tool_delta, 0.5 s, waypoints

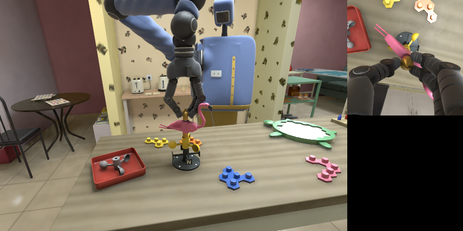R 30 198 583, -1 100 0, 97 1 26, 16, tips 0 -19 177, 15 19 178, -15 19 177. Camera 403, -1 34 94, 100 4 0

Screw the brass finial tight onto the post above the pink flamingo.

R502501500500500603485t500514494i500487496m500489496
